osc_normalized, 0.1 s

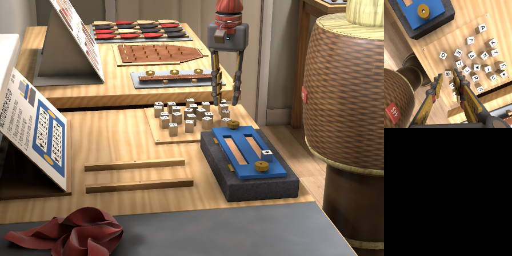R 406 67 65, -1 1 -100, 97 -26 -1, 28. Camera 527 1555 555, -2 -93 -36, -100 2 1

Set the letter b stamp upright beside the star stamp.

[-0.002, 0.003, -0.004, 0.000, 0.000, 0.000, 0.57]
